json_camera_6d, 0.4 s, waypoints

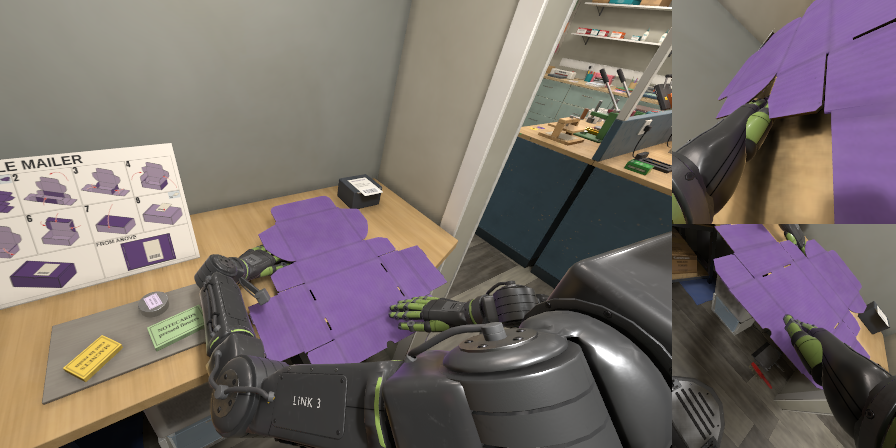R 206 263 696, -10 82 57, -76 -44 49, 28, tips 56 104 74, 27 141 100, 4 152 104, -17 145 98, -40 123 85. L -191 153 848, -7 59 81, -51 67 -53, 29, tips 56 -104 75, 27 -142 99, 5 -153 102, -18 -145 97, -40 -120 89. Base. Camera 1454, 10 -81 -58
{"right": {"position": [0.206, 0.263, 0.696], "rotation": [-0.647, 0.381, -0.661, -0.756, -0.436, 0.488], "gripper": 0.028, "thumb": [0.056, 0.104, 0.074], "index": [0.027, 0.141, 0.100], "middle": [0.004, 0.152, 0.104], "ring": [-0.017, 0.145, 0.098], "little": [-0.040, 0.123, 0.085]}, "left": {"position": [-0.191, 0.153, 0.848], "rotation": [0.857, 0.448, -0.256, -0.512, 0.675, -0.532], "gripper": 0.029, "thumb": [0.056, -0.104, 0.075], "index": [0.027, -0.142, 0.099], "middle": [0.005, -0.153, 0.102], "ring": [-0.018, -0.145, 0.097], "little": [-0.040, -0.120, 0.089]}, "base": [0.000, 0.000, 0.000]}

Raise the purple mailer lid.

{"right": {"position": [0.137, 0.221, 0.727], "rotation": [-0.508, 0.362, -0.782, -0.833, -0.435, 0.340], "gripper": 0.027, "thumb": [0.057, 0.104, 0.074], "index": [0.027, 0.141, 0.100], "middle": [0.004, 0.153, 0.102], "ring": [-0.018, 0.145, 0.098], "little": [-0.040, 0.124, 0.084]}, "left": {"position": [-0.191, 0.153, 0.848], "rotation": [0.856, 0.449, -0.256, -0.512, 0.672, -0.534], "gripper": 0.028, "thumb": [0.056, -0.104, 0.075], "index": [0.026, -0.143, 0.097], "middle": [0.004, -0.155, 0.101], "ring": [-0.018, -0.145, 0.098], "little": [-0.040, -0.122, 0.086]}, "base": [0.000, 0.000, 0.000]}
